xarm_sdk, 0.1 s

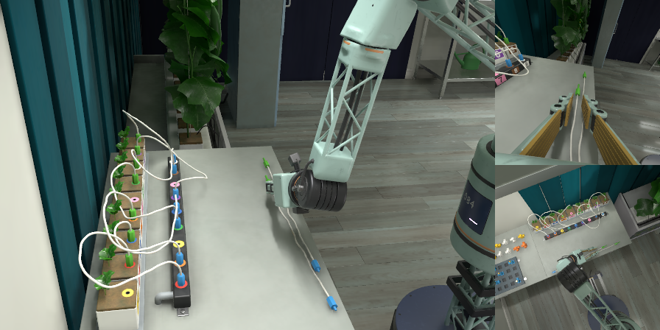R 712 -80 871, 6 -87 -50, -100 -7 0, 24. Base. Camera 1007 1041 1583, -16 -86 -49, -99 16 4
arm.set_servo_cartesian([711.7, -79.7, 871.5, -179.9, -60.3, -86.0])
arm.set_gripper_position(116)
base.move(0.0, 0.0, 0.0)

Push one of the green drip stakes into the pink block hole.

arm.set_servo_cartesian([712.9, -95.3, 870.5, -179.7, -60.1, -86.3])
base.move(-0.1, 0.0, 0.0)
